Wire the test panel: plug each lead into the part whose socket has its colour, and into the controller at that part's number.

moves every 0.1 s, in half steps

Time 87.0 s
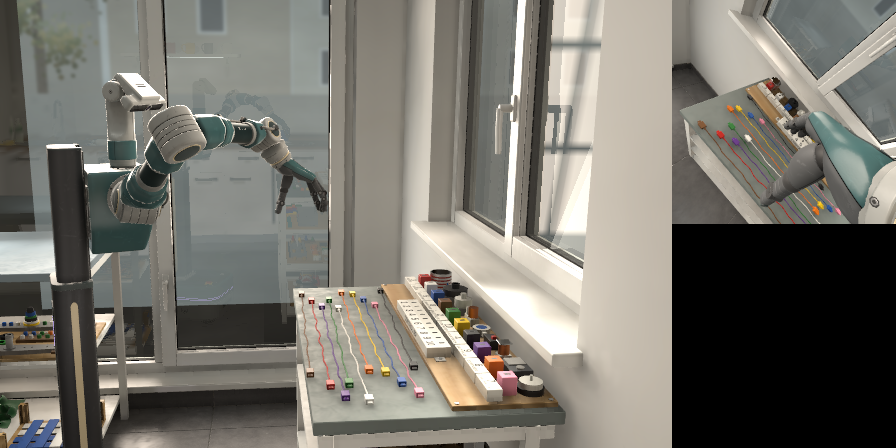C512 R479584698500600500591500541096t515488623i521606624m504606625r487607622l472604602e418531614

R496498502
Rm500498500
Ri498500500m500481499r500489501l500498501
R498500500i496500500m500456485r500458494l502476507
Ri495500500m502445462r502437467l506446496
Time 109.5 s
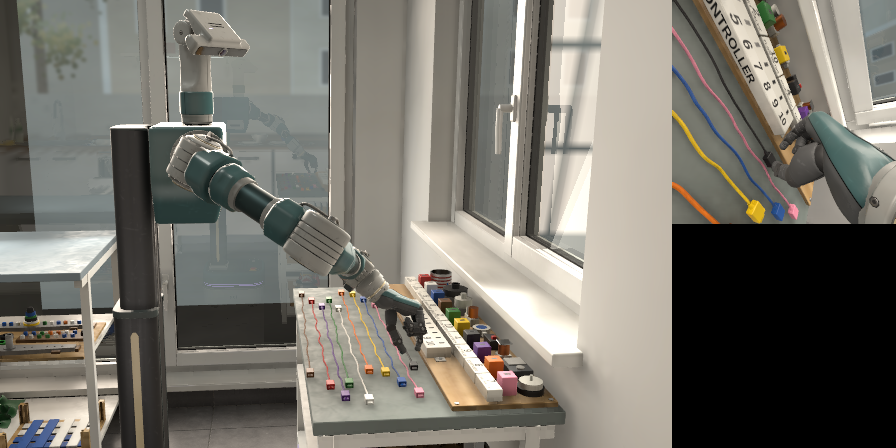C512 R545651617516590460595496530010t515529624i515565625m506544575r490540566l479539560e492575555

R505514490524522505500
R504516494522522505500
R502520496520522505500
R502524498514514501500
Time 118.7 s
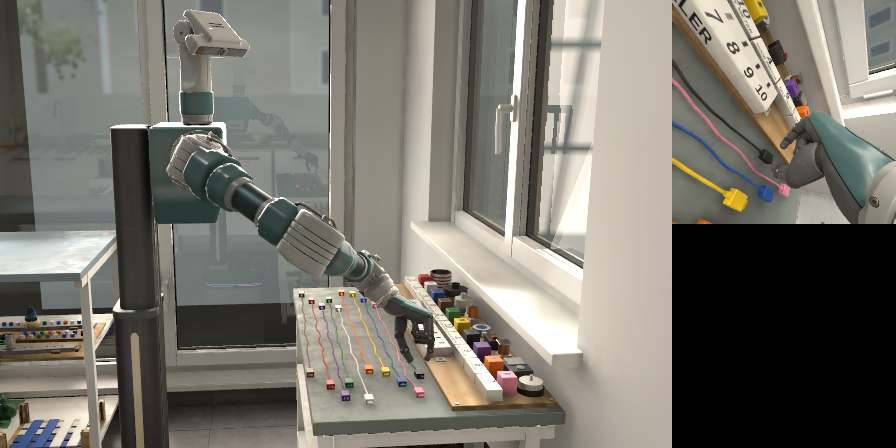C512 R548650603509589455599497512012t515527624i515566625m507542570r490542562l479539556e490574552

R498494500496500500500t500501500i500499500r500500502
Rm500501502l500500502
Rr500500502
R498502502498500500500m499501502r500499501
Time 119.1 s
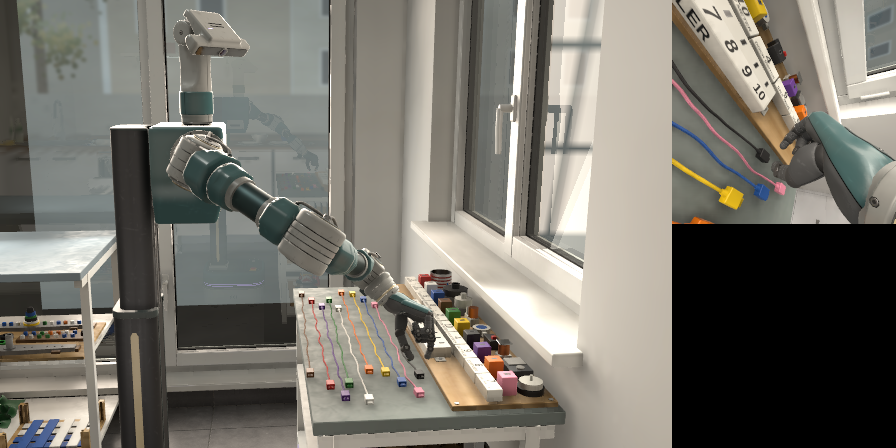C512 R548650603508588453599497512011t515528624i515565625m507542572r490542564l479539559e491574552

R496514506488496497500l500500501e513504517
R497526512478492495500r500499501
R497532512472492494500
R496532508470492494500
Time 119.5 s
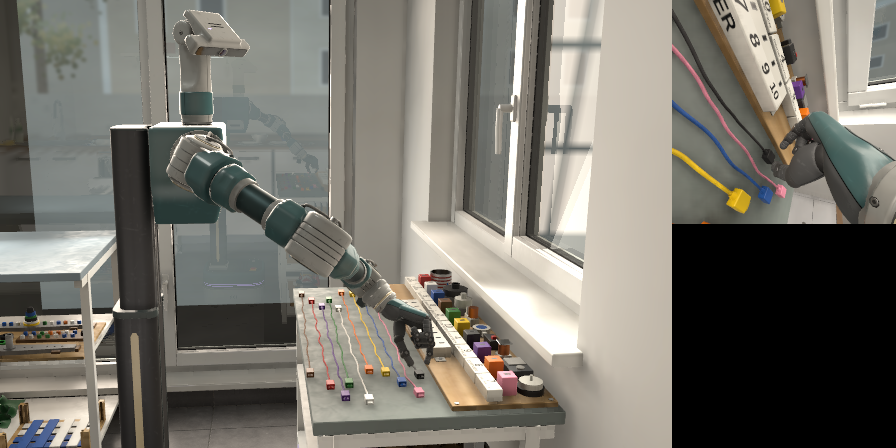C512 R548653604512582445599496516011t515528624i515565625m506543574r490541566l478539559e494577558

R496532504480494497500
R496528502490498499500
R496516500
hold
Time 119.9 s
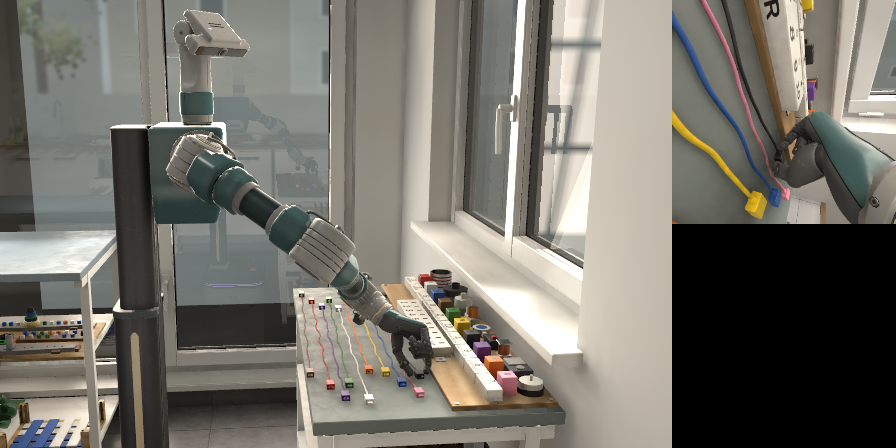C512 R548659604516574434598497519010t514529624i515565625m506543574r490540566l478539560e495581563

hold
Rt502501500i500498500
Rt501504500i500496500
hold
Ri501496500
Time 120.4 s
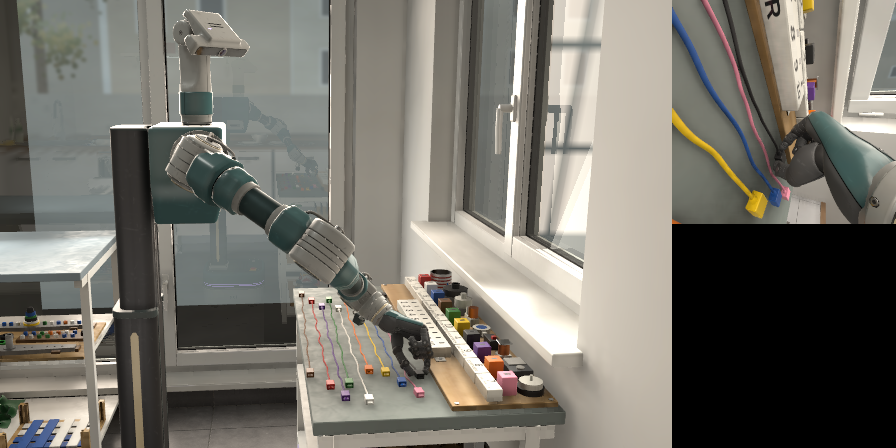C512 R548660604516574434598497519007t513531624i515563625m506543574r490540566l478539560e495581563

Rt502504500i501495500
Ri501495500
Rt501501500i500497499
Rt502505498i501493497m500500499r500500499l500500499
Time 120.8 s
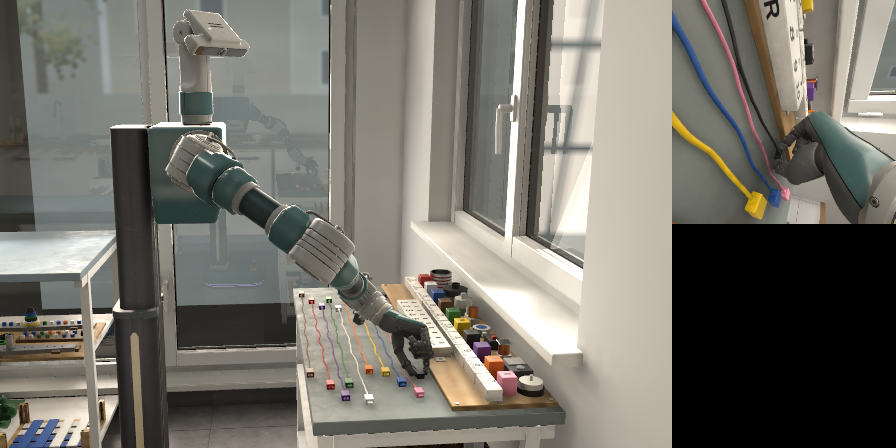C512 R548659604516574435598496520005t514532624i515562626m506543574r490540566l478539560e495581563

Rt502510497i502488496m500500497r500500497l501500497
Rt503512496i502488496
Rm500500497r500500497l501501497
Rt503513496m500500497r500500497l501501497
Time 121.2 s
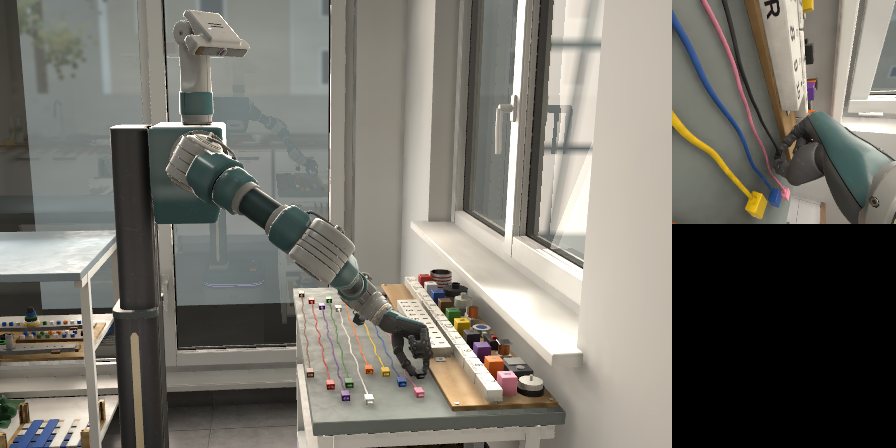C512 R548660604516574434598496520004t514533624i516560625m506543571r490540563l479539557e495581563

Rt502512497m500500497
Rm500500497r500500497l500500498
hold
R496498502t503514495i503486495m500500497r499500497l500500498
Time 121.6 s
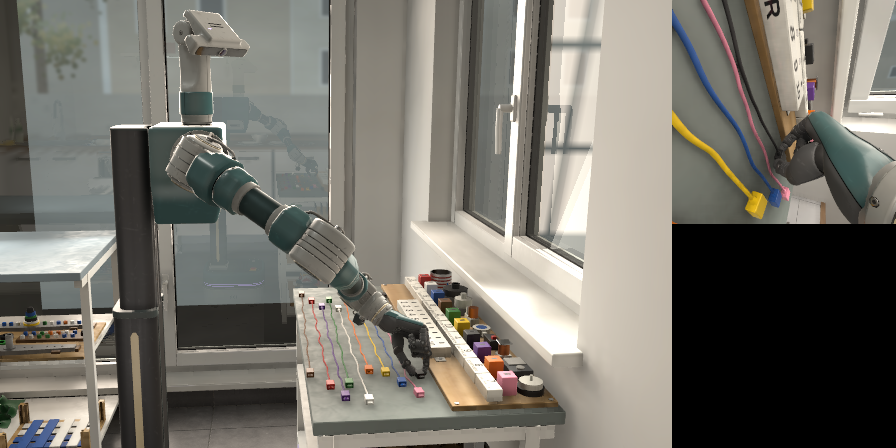C512 R548660604516574434598496520004t514533624i516560625m506544567r491540559l479540554e495581563

R496476502t503519493i503481493m500500497r499501498l500501498
R498450502502500500500t503520493
R498426504512500501500t502514496i502486495m500501498r500501498l500501499e498458466
R496416504522502503500t502508498i502491498m500501498r500501498l500501499e491448454
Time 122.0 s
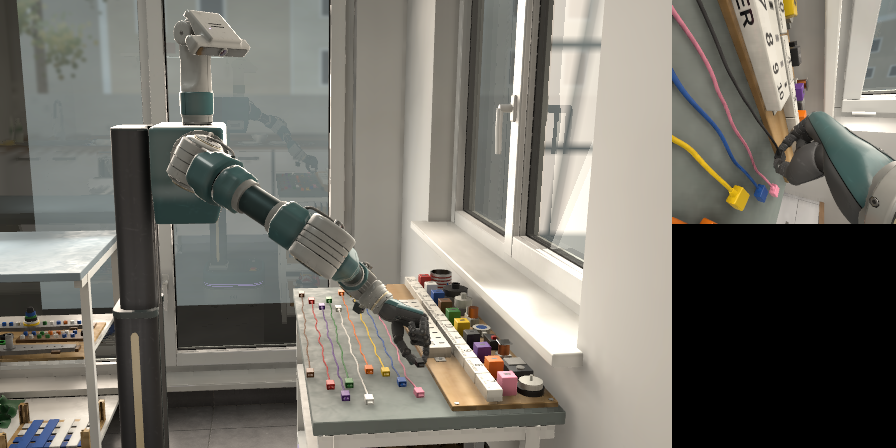C512 R548653604516575436598496520003t514534624i516560625m506544565r490541557l479541552e495576559

R496416508530502504500t502510497i502490497e483452451
R499424514534504506500t502509497i501491497r500502499e479460455
R499434522536504506500e480470463
R502442530536504504500e484474471
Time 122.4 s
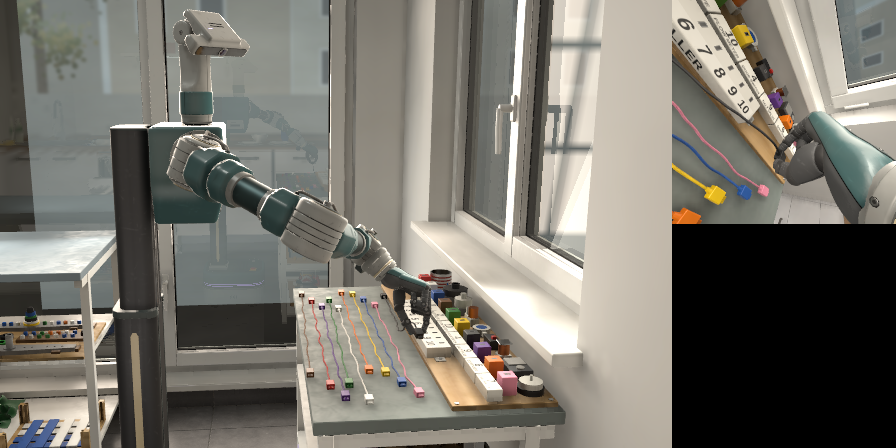C512 R548635608511590458599495516005t514533624i516560625m506545563r490543556l478541551e491567550

R504454536536504504500e489482481
R510462541536504504500e493488488
R517474545536502504500
R523482545536502506500
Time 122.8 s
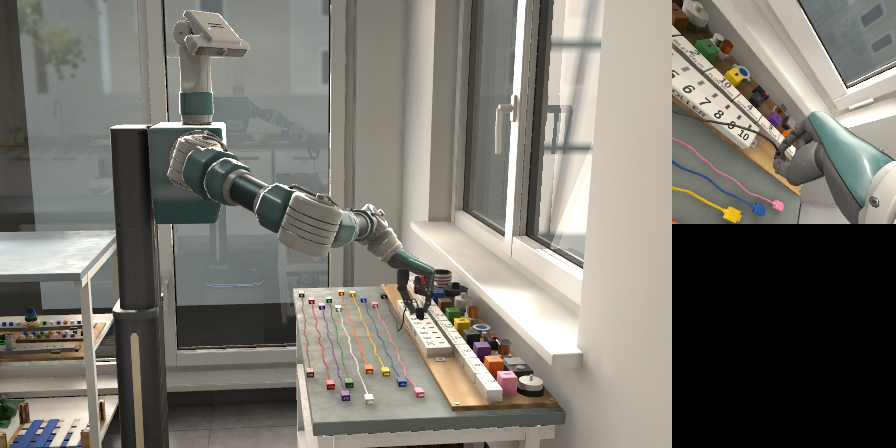C512 R550627616508598480599494512005t514533624i516560625m506545563r490543556l478541551e490565548

R526490543536504506500
R532494542536504504500
R538498540538504504500
R544502536538504504500
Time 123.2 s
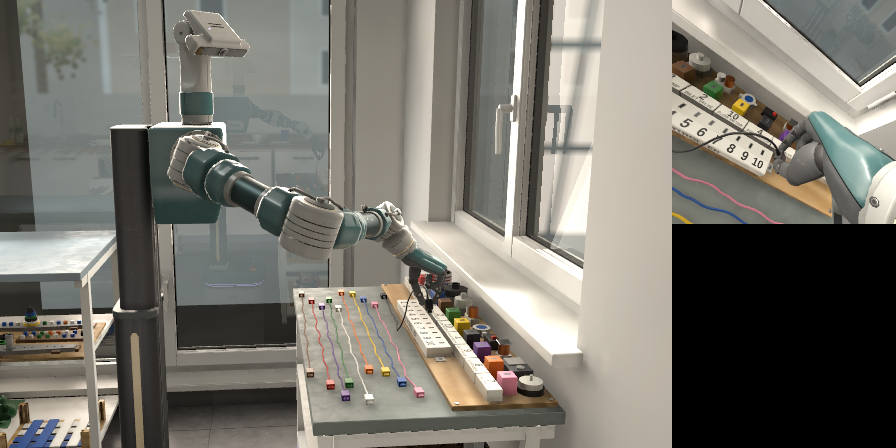C512 R558626627504599510600495508005t514533624i516560625m506545563r490543556l478541551e491567549

R548506531536502504500t501512497i502489497e505512510
R554510529536502504500t501514496i502487496e509512516
R560516527536504504500t501516495i502485495e511518521
R563524525534504502500t502517494i503483493e514522527
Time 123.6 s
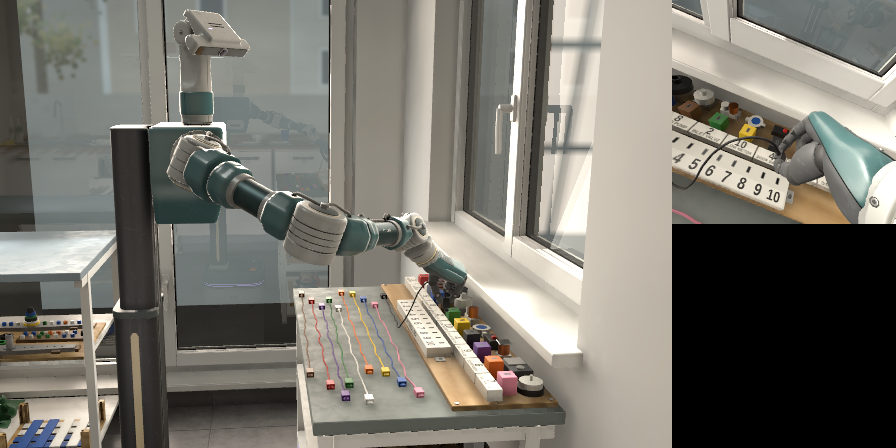C512 R568627633501594534600497505004t514533624i516560626m506545563r490543556l478541551e492570553

R567532520526504501500t503519493i504481492
R567540516516502501500t504520493i504480492
R549546513
R526542507t504520493
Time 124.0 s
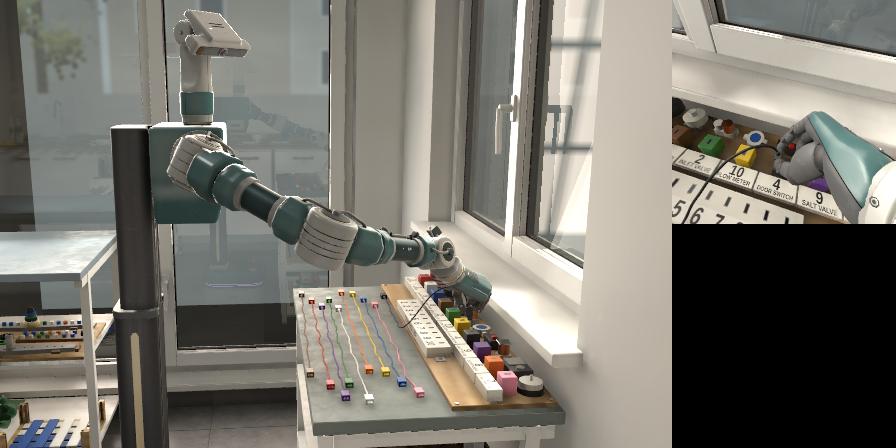C512 R582635637501587549600498502003t513534624i519559625m506545563r490543556l478541551e497574562

R508526504500500498500
R500508500t505514496i499487495
Rt505509498i498492497
hold
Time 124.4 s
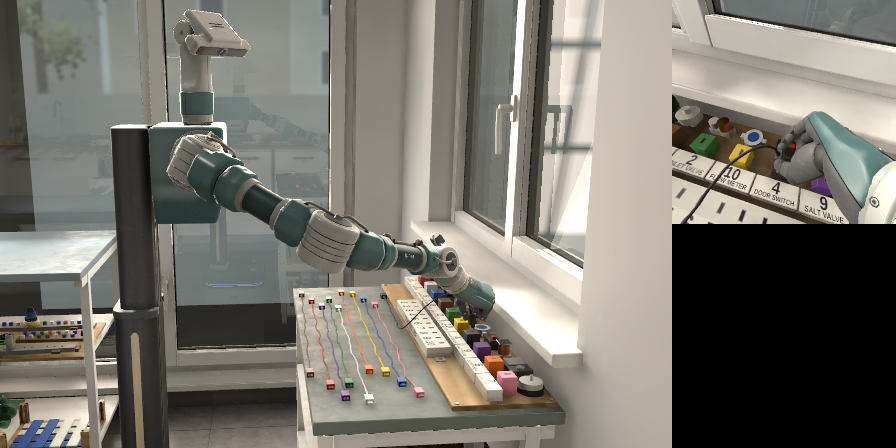C512 R585640637501587549600497502004t513533624i517560625m506545563r490543556l478541551e498576564

Ri500492497
hold
hold
R498508500506508504500
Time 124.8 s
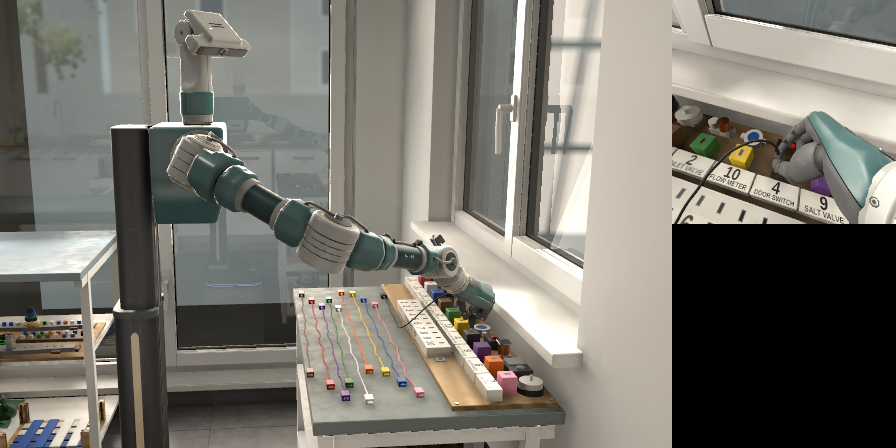C512 R585640637501587549600497502005t515533624i516560625m506545563r490543556l478541551e498576564

R498516498512514507500t501508497i501493498
R498514498510512505500t501507498
R498504500i501494498m500500501r500500501
Rt500506499l500500501
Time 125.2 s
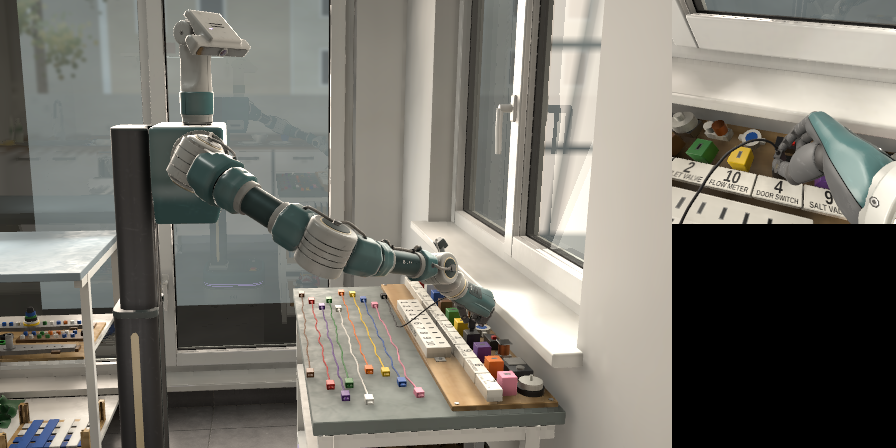C512 R585642637502584555600501495005t516533624i516560625m506545563r490543556l478541551e497579564

Ri501495499m500500502r500499502
Ri500495499l501500502
Rm500500502
Rt499505499r500500501l501499501
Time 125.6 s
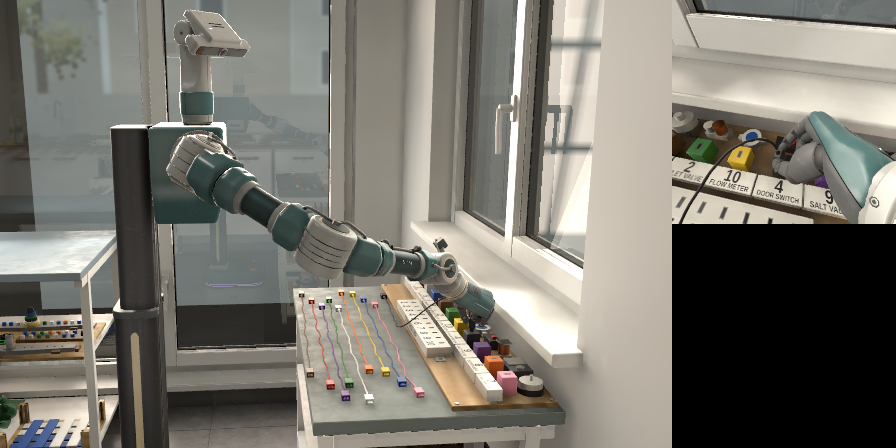C512 R585642637502584555600501495005t515533624i515561625m506545565r490542558l479541553e497579564

R496498502t499505498i501493498
R496494502t499507498i501492498
R498492502500496500500m500500499r500500499l500501499
R502492502500494500500t501505499i501495499
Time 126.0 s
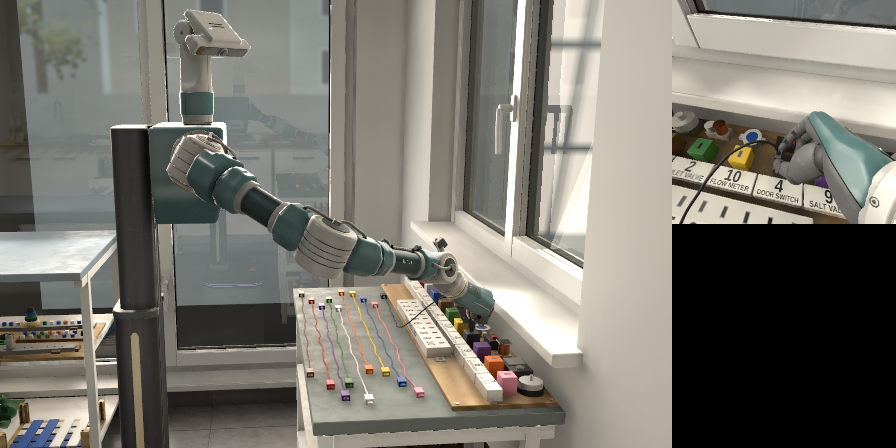C512 R585642637501584555600501496005t514533624i515561626m506544566r490542558l479541553e497578564

Rm500500501r499500500l500500501
R498496504500504500500
R496498502r500500501
R496502502
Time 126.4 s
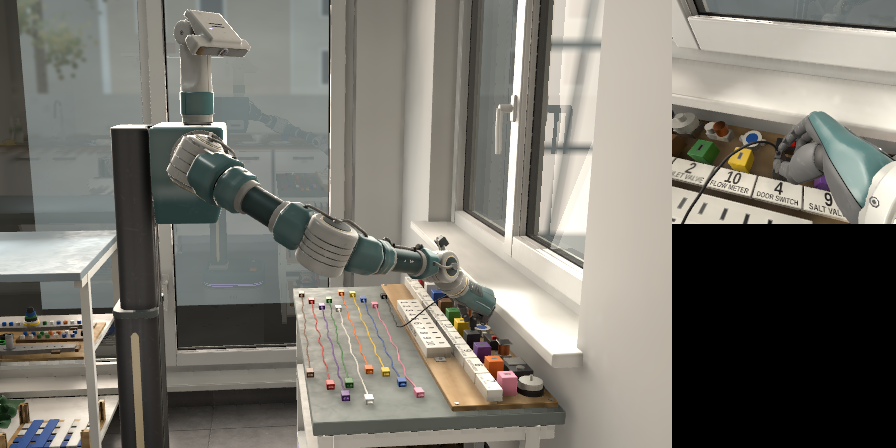C512 R585641637502584554600501495005t514533624i516561626m506544566r490542559l478541554e497578564

R498506502
R498506502
hold
hold
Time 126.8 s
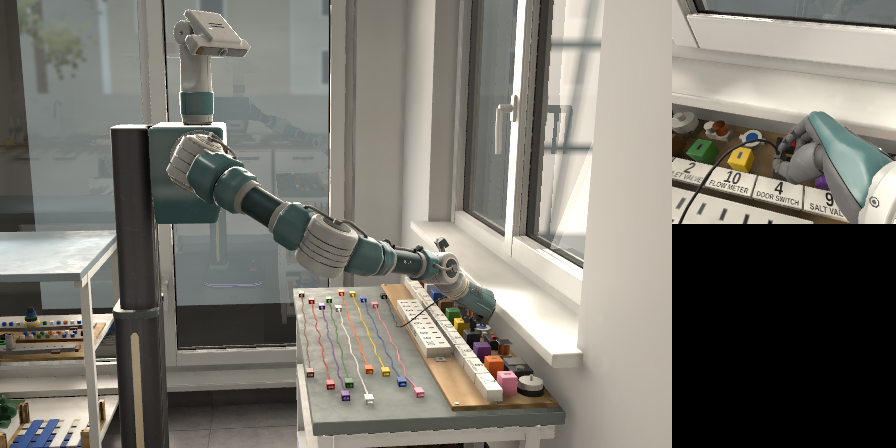C512 R585642637502584555600501495005t515533624i516561626m506544566r490542559l478541554e497578564

hold
R496502500486500499500t500507498i501493498
R496502498472500498500t499509497i501491497m500500499r500500499l500500499e513486511
R496500500466500496500t499508498i501492498m500500498r500501498l500501498
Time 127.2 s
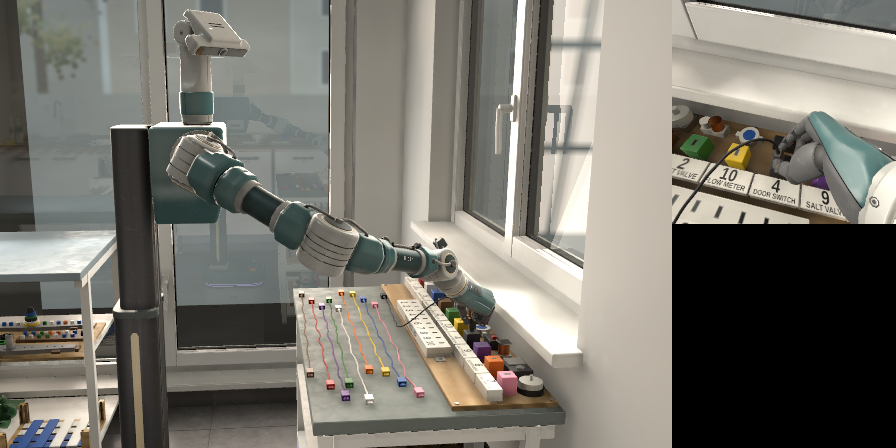C512 R585643637502589546600500496004t515533624i516561626m506544566r490542559l478541554e498577565

R498500500466500496500
R498500502466500496500t500507498i501494498
R498500502466500496500t501509497i501492497m500500499
R496500504466500498500t501507498i501494498
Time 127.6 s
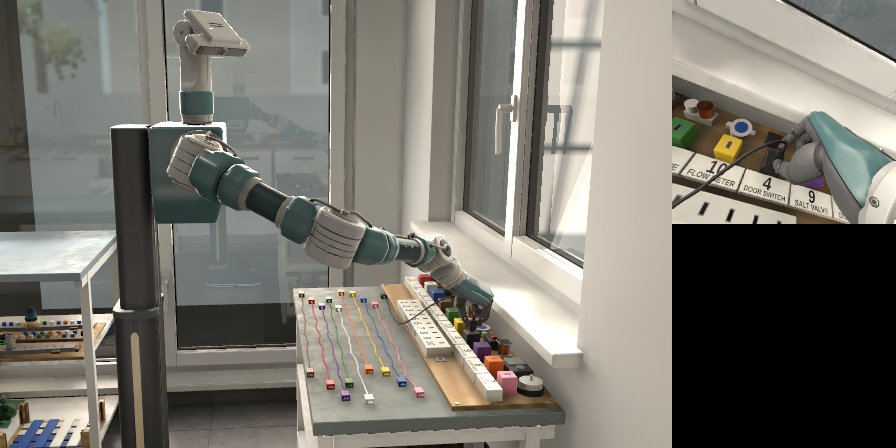C512 R585643635504597523600496496005t514533624i516560625m506544564r490543557l478542552e501575569

R496500506468500498500
R498500506480500497500
R498500504t500507498
Rt501508498i501492498
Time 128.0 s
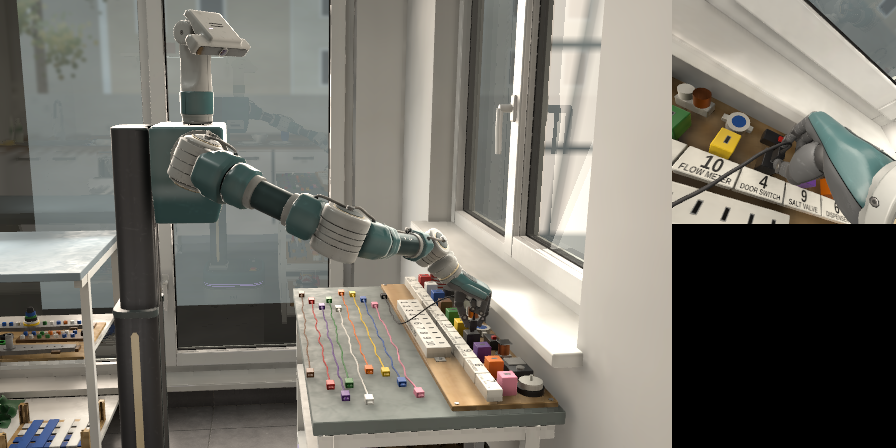C512 R585643636505600508600495497005t514533624i516560625m506544564r490543557l478542552e503574574

Rt501510497i501490497
Rt500507498i500494498
Rt501507498
hold
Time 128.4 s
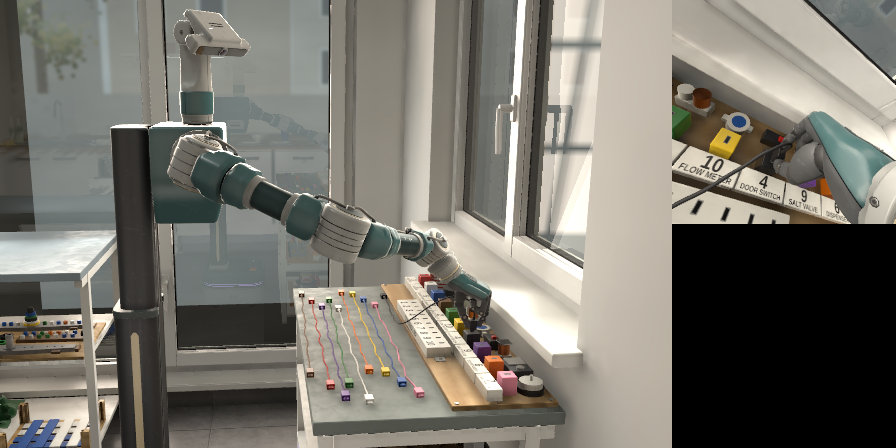C512 R585643636505600508600495497005t513533624i516561625m506544564r490543557l478542552e503574574

hold
hold
hold
R496502502498498500500t501508498i501492498m500500501
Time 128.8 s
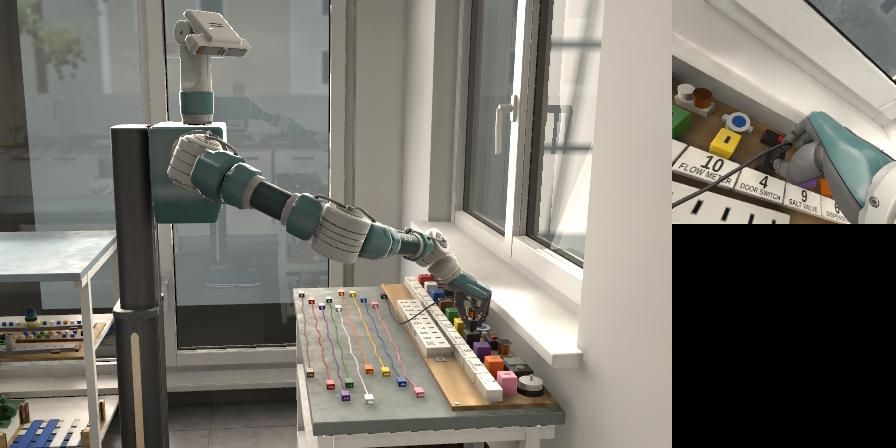C512 R585643636505600508600495497005t514533624i516561625m506544564r490543557l478542552e503574574

R496504502498494498500t501511497i502489497m500501500
R496506502500494498500t501513496i502487496
R498508502t502516495i503485495m500500499r499500499l500500499
R496508502500510500500t503518493i503482493m500500499
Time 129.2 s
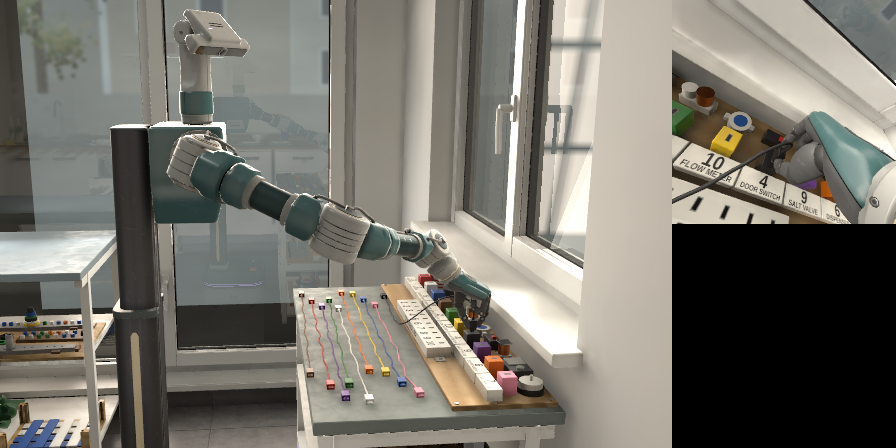C512 R585644636506599508600494500004t513533624i516560625m506545564r490543557l478542552e503574573

R494510502500518500500t503521492i503480492e505504512
R496510502500510500500t503523491i503478490
R498512502500498500500t504525490i504475489
R496512500498506500500t505525490
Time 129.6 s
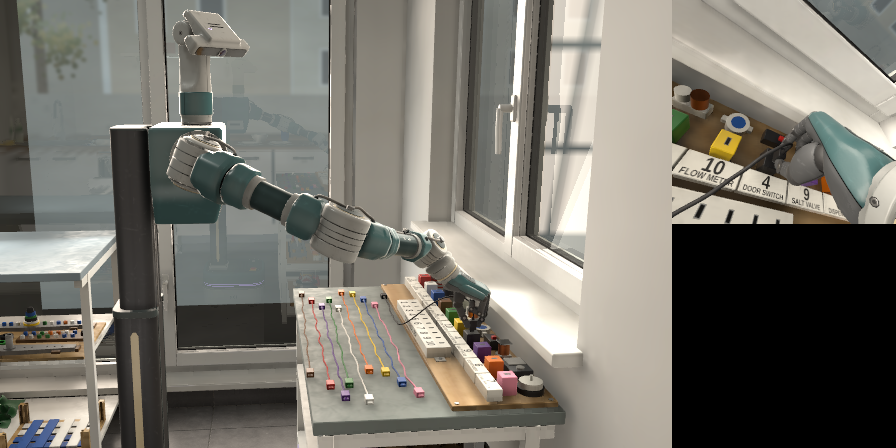C512 R585644636507599508600493494003t512534623i516559625m507545563r489543556l478542551e504574574

R494514500498516500500i504476490
R496514502500506500500t505525490
R496516502500490500500
hold
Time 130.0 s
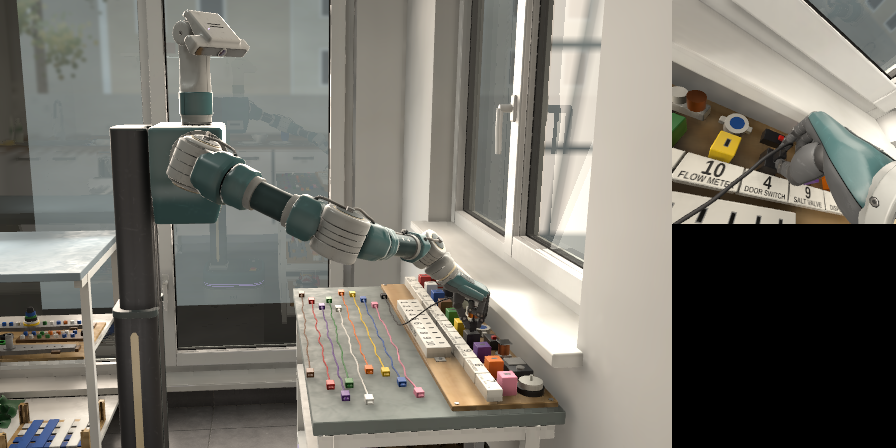C512 R584644636508599508599493489003t511534623i516560625m507545563r489543556l478542551e504575575

R496514498498498502500
R498514500498502502500t508524490i505475489
hold
R496514500
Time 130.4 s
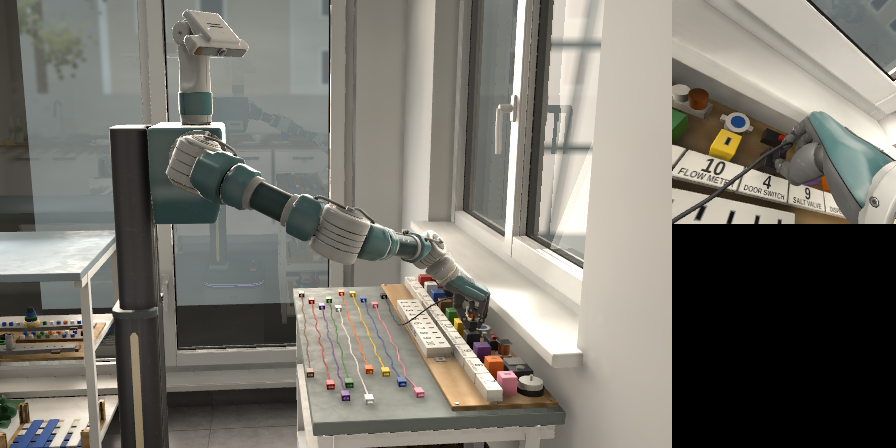C512 R584645636507599507599494491003t512534623i516560625m507545563r489543556l478542551e504575575

hold
Rt506523491i504477490
R498504502t506520493i504480492
R498500502t504514496i501486495
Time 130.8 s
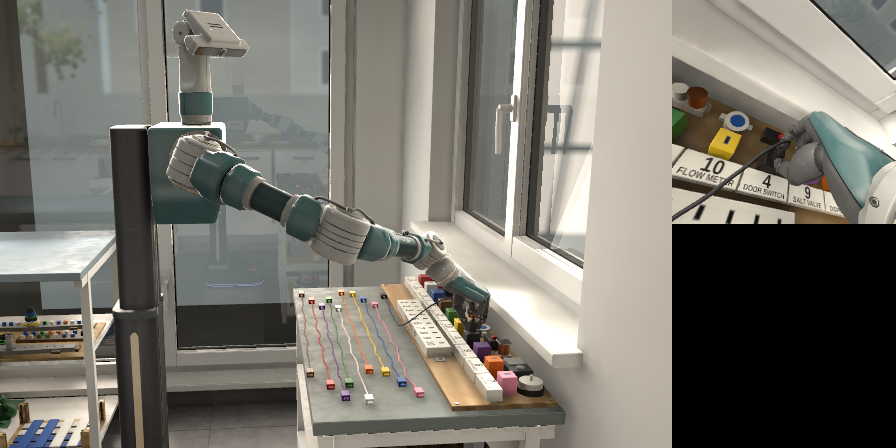C512 R584645636507600507599494491003t515534623i521559626m507545563r489543556l478542551e504575575

R498500506t499505499i496495498
Rt498500500i497500500
R498500502t500500499i499502500
Rt501499500
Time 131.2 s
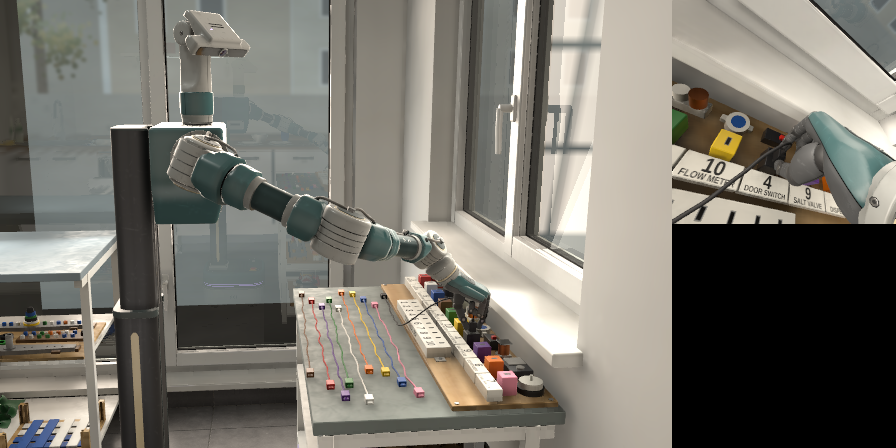C512 R585645636507600507599494491006t512532624i516561626m507545563r489543556l478542551e504575575

Rt501499500i500502500
Rt501499500
hold
R498498502500498500500t500499499
R496490502496490500500
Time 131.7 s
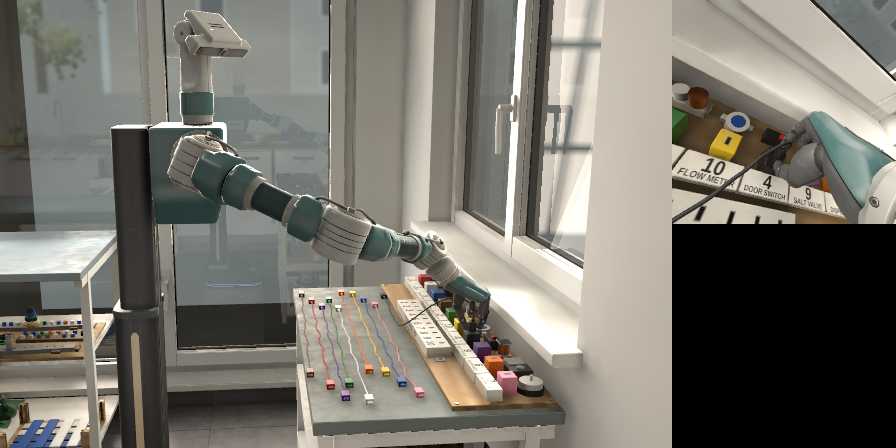C512 R585645636507600507599494492009t513530623i516563626m507545563r489543556l478542551e504575575

R496482504492484500500
R496478504490480503500t501500501i499501500m500501503r500499504l500500502
R498480504490480503500t502499502i500497500m500499512r501497510l501497509
R498484502494486500500t502502502i500494500
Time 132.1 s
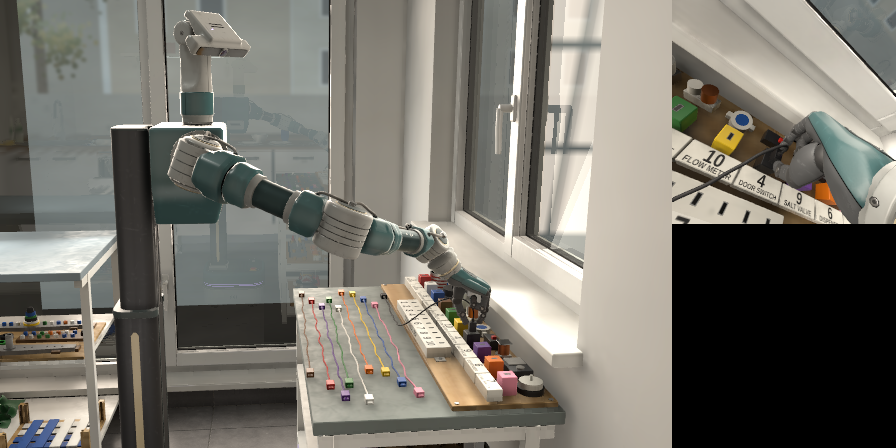C512 R584641637505600502600495506010t514529624i515563626m507545567r490541560l478541554e505572574

R498488502t501504501
Rt501506500i500497500
Rt501505499i501496499m499500500l501500500
Rt500503500i500500499
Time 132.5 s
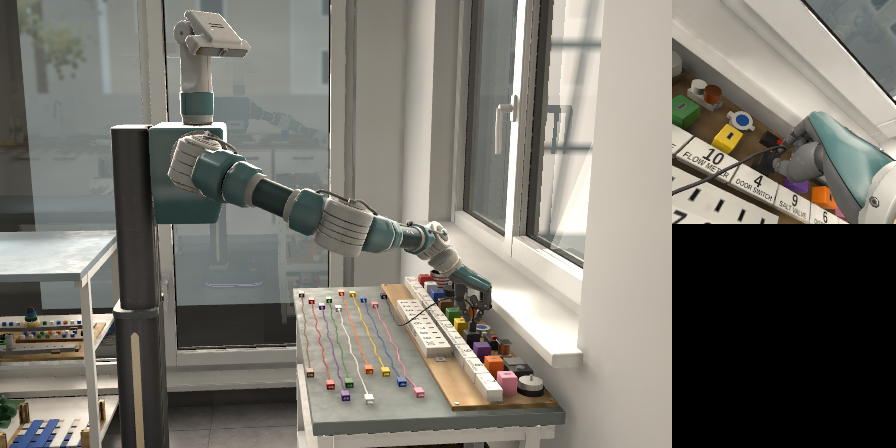C512 R585640637505600501600495508001t515535624i516557626m506544575r490540566l479539560e505571574

R496502502t500501500i500501500
R496504502
R496506502
R498508502
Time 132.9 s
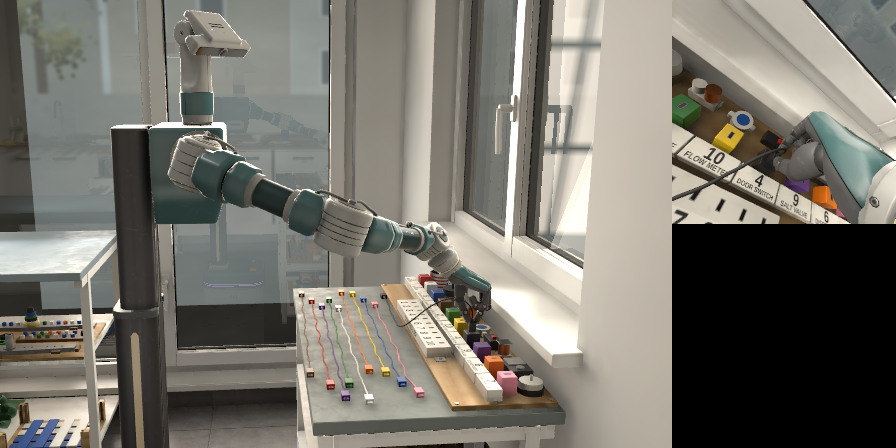C512 R584641637505600501600495508000t515536624i516558625m506544574r490540566l479539560e505571574

R498512500
R496516498
R496518498
R496522498
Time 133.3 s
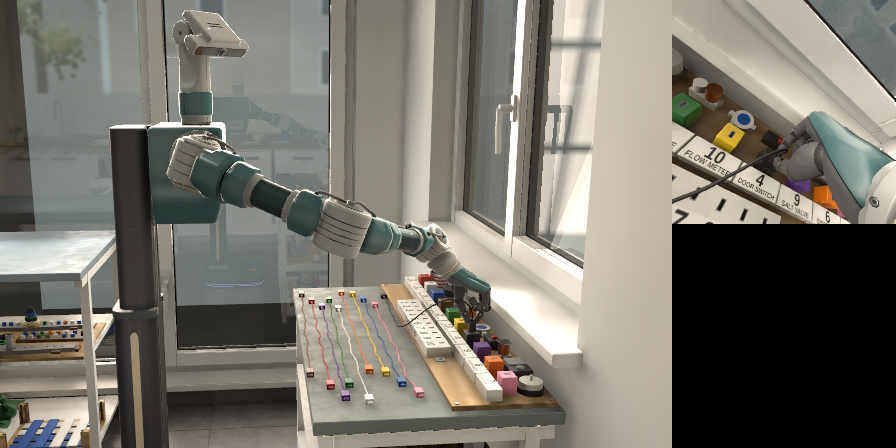C512 R584641637505600502599494508000t515536624i516558626m506544574r490540566l479539560e504572574

R496524498498500502500
R496524498
hold
hold
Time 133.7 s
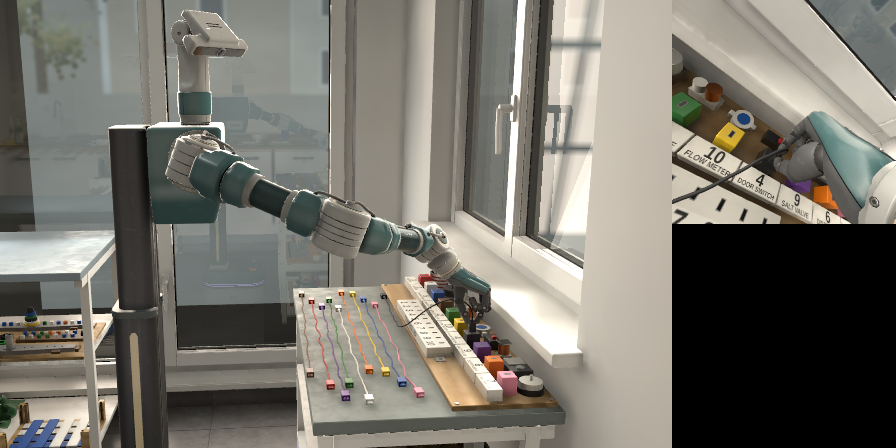C512 R584641637505600501599495509001t514535624i516558625m506544574r490540566l479539560e505572574

R496510500t502500500i500499500e502496502
R498500502t502496500i499503500
R498498502t502491501i499508500
Rt502491501i499510500
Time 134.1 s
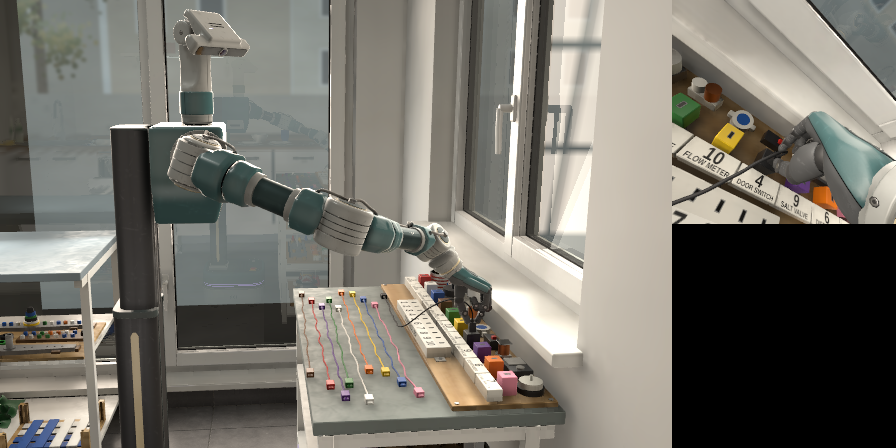C512 R585641637504600501600496509006t515532624i515561625m506544575r490540566l479539560e505571575

Rt501493500i499506500
Rt499499500i500501500
Rt499502500
R498494502
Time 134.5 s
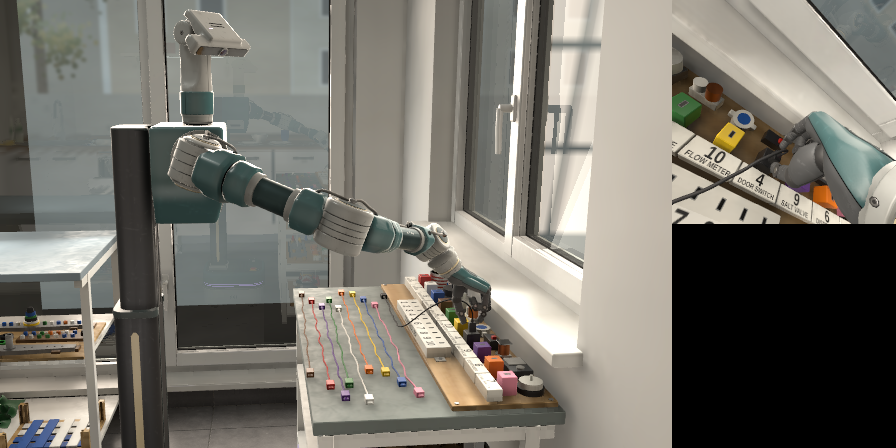C512 R584641637504600501600495509013t516527625i515565625m506544574r490540566l479539560e505571574

R496476508
R491454519
R478446543
R468450568504500500500
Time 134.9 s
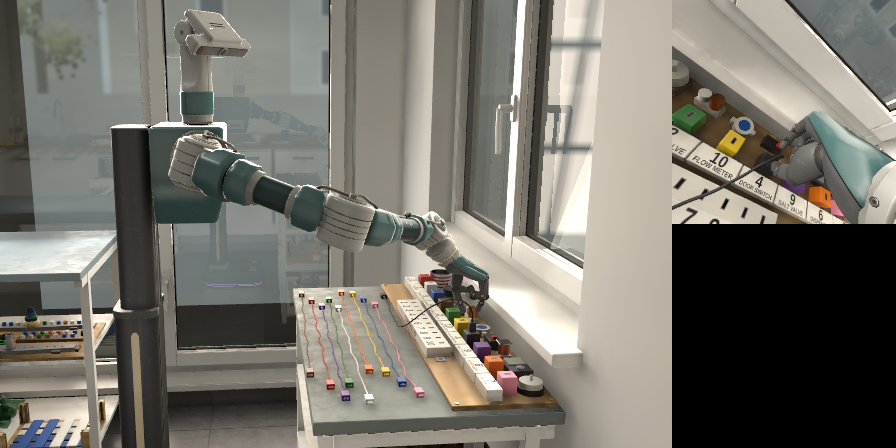C512 R582634641505600501600495508011t515528625i515565625m506544574r490540566l479539560e506568574

R459462586510500501500e514492529
R457474591516500503500e512500531
R455484595520498503500e508510532
R455490595522498503500e504518532
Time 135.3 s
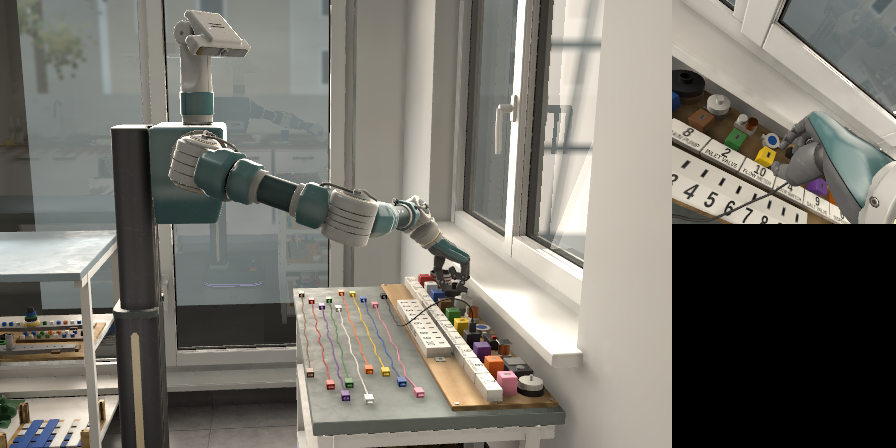C512 R575628658503599510600496508011t515528625i515565625m506544574r490540566l479539560e508568581

R455494593522498503500e502522534
R453496595524498503500e500526536
R453500595526498503500e498530538
R455502593526498503500e496534538
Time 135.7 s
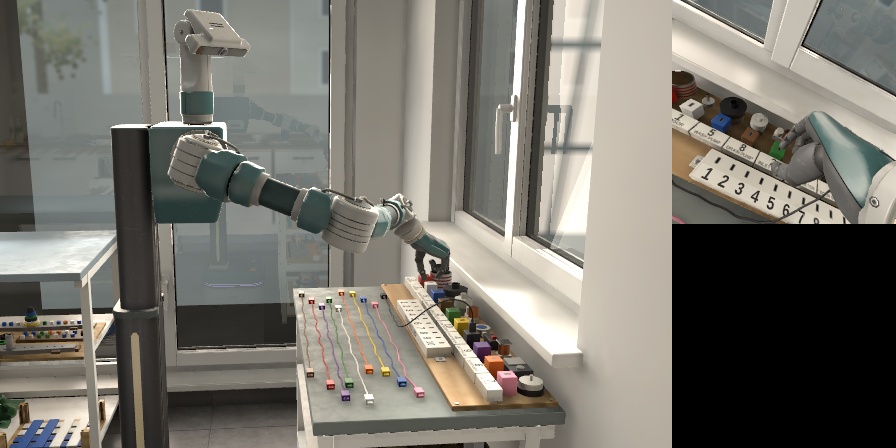C512 R566627678501596527600496509011t515528625i515565625m506544574r490540566l479539560e508573588

R455504593526498503500e494536542
R455508593526498503500e490538545
R455512595526498503500e487540547
R455516595526498503500e485542551
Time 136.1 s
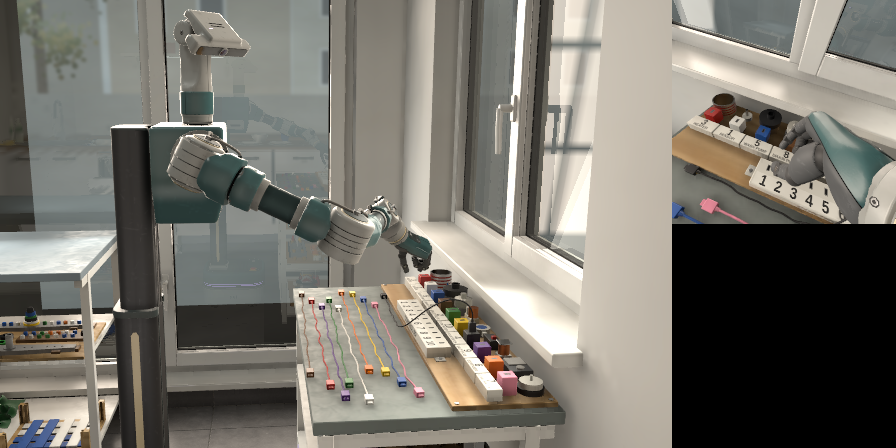C512 R557628699499589545600497509011t515528625i515565625m506544574r490540566l479539560e506581598

R455522593524498503500e481544555
R457528591524498503500e475546557
R459542584522498503500e467548558
R464556576520498501500e461550558
